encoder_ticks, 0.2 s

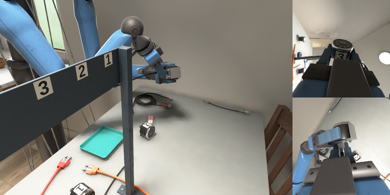R joints -27 20 118 15 -104 -3, 517 66 276, 37 46 -81, 64 -76 -14, 22. L joints 5 -3 98 111 -54 -9, 554 84 273, 62 -71 34, -22 25 94, 56. Torso joints 710. Base. Camera 702 -648 558, -29 83 -48, 94 34 2
1744,2272,3394,2217,866,2015,22,2100,2014,3158,3311,1429,1945,56,710,0,0,2048

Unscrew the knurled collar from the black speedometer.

1854,2275,3319,2506,900,2121,22,2100,2014,3159,3312,1430,1945,47,710,0,0,2048
